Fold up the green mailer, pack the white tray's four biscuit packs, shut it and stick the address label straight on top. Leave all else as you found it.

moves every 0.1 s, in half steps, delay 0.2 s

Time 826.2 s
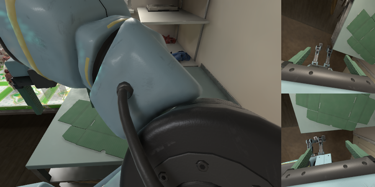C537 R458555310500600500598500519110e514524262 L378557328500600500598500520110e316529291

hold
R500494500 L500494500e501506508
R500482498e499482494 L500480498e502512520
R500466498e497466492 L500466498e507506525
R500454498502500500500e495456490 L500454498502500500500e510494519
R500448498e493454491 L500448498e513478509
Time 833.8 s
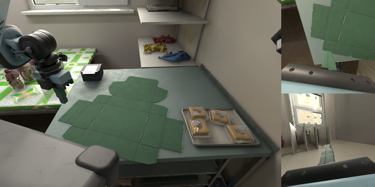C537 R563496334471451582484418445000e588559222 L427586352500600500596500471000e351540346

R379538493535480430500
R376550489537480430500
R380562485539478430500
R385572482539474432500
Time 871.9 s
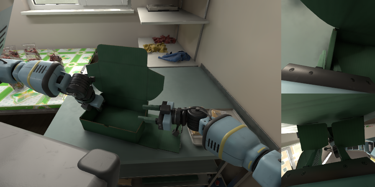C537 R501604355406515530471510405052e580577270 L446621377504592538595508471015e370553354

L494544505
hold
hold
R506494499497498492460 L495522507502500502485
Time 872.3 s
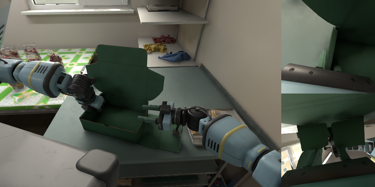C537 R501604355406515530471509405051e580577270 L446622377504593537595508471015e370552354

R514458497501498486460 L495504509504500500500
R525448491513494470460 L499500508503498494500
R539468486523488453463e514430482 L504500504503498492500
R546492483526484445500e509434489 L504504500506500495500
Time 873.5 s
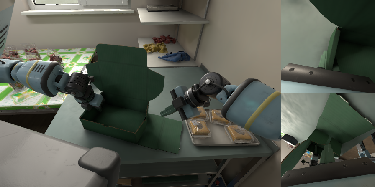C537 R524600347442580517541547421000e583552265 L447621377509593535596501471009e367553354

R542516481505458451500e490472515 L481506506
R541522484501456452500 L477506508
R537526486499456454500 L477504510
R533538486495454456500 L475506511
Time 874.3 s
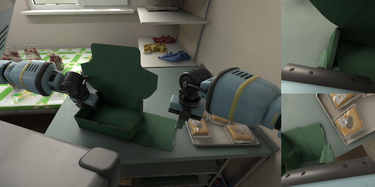C537 R540614341498600500595502469000e578546274 L440621379509593535596501472009e361553352

R502540500 L498504502
R498516500
hold
hold
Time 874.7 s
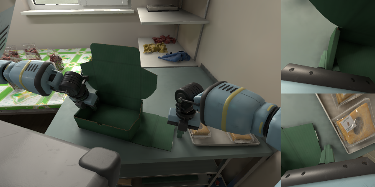C537 R541624340500600500596500471000e578549276 L440621379509593535596501472009e361553352

R488504499498502500500
R478500498498504500500
R476500499
R484500502
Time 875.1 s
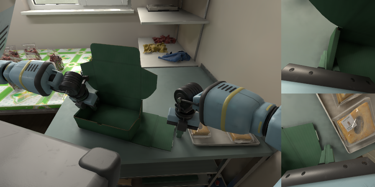C537 R539624340501600499595499470000e577548277 L440622379509593535596501472009e361553352

R492500503
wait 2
R494500503
hold
R494500503
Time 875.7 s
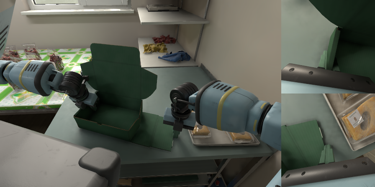C537 R537624340501600499595499469000e576548278 L440622379509593535596501472009e361553352

R494500503
R494500503502500502500
hold
hold
R494488503
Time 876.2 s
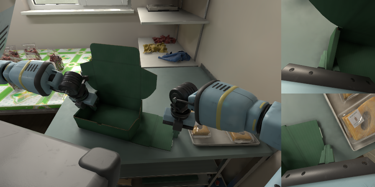C537 R537624340501600500595499469000e576548278 L440622379509593535596501472009e360553352

R492476503
R492472503
R490472503
R490472503
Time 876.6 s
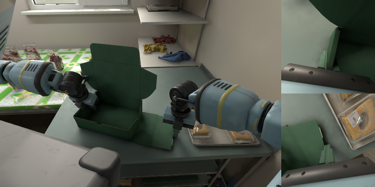C537 R536621341501600500595499469000e576547278 L440622380509593535596501472009e360553352

R488472505
R485470506
R479468508500500504500
R473468511505500514500e499484494
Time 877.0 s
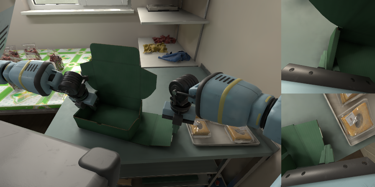C537 R535615341501600500595499469000e576545278 L440622380509593534596501472009e360553352

R467470512508500523500e505496489
R463478512508500523500e505506493
R463488514506502519500
R477496510
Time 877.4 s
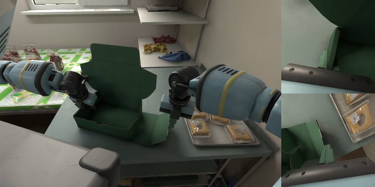C537 R529608343490599503595510470000e576543277 L439622380509594534596501472009e360553352

R492502505
hold
hold
R498506502502500504540
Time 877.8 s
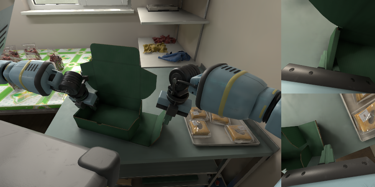C537 R525607344484599505594516469000e576544277 L440622380509594534596501472009e360553352

R498510504503498506540
R498514504502498504540
R500514504500500504540
R500514504501500506540
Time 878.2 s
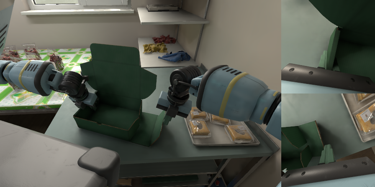C537 R525608344482598506594519470000e576545277 L440622380509594534596501472009e360553352

R500514504503500506540
R498524502502500504533
R496534502
R496542502500500502500
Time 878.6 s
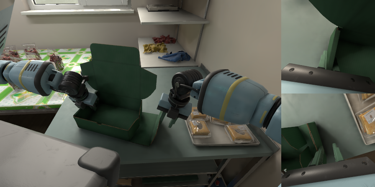C537 R525611345478597507593523471044e577548276 L440622380509594534596501472009e360553352

R496540502
R496526500
R494508501500500502500
R486486503503500514500
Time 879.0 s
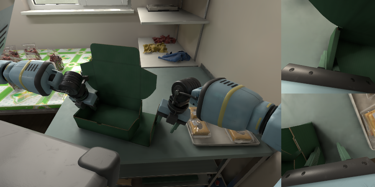C537 R525619345477597507592524471055e577551277 L440622379509594534596501472009e360553352

R475468507509500525500e512502479
R463460512511500531500e508504485
R455462515512500533500e507514489
R450468517512498533500e505520493
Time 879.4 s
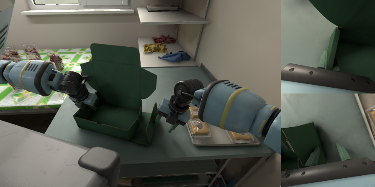C537 R521615346465593511589537472055e579552274 L440622379509594534596501472009e360553352

R446474520511500531500e500516502
R444482520506500521500e492508517
R444486520503500510500
R442490520500500502500
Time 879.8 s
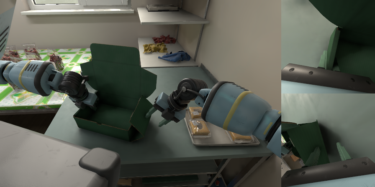C537 R510608350445581518578558476056e579555275 L440622379509594534596501472009e360553352

R442494520498500496500
R444494520497500494500
R450494519
R467496512500500498500
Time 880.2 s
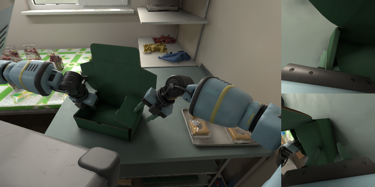C537 R498605354444581517577559476056e573553284 L440622379509594534596501472009e361553352

R486500503
hold
hold
R500504504500502484500e485472514
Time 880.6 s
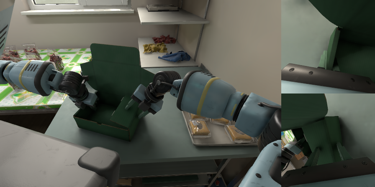C537 R492605356445582517578558475056e571552287 L440622379509594534596501472009e360553352

R499508508503502470500
R499510510502502464500
R501512512502504464500
R501512514504504463500
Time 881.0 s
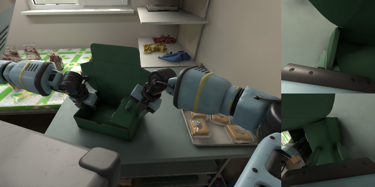C537 R492605356457589519585546476056e566545291 L440622379509594534596501472009e361553352

R503516514506504465500
R506522515511504467500e459468527
R506526517515506468500e455470527
R506528519515506468500
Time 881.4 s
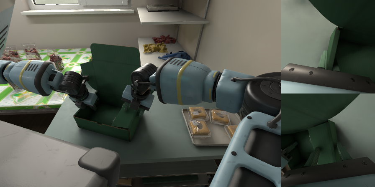C537 R492608359483596523594523474056e557538297 L440622379509594534596501472009e361553352

R506530517513506470500
R505534514512506477500
R503538508506506483500
R502528504
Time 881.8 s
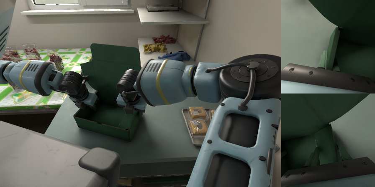C537 R493614363505594534596505472056e548535303 L440622379509594534596501472009e361553352

hold
R502502500500500498500
hold
R502502500500500500460
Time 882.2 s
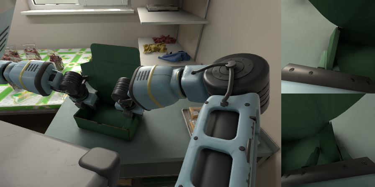C537 R493619363511593536595500470056e546536305 L440622379509594534596501472009e361553352

R512504497500500498460
R521504494500502496460
R519506492498502498465
R523506492498502496500
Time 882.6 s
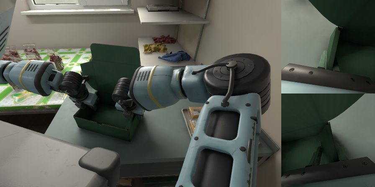C537 R495619363512593536595499470031e547536304 L440622379509594534596501472009e360553352

R519508494
hold
hold
R508508499495500488505
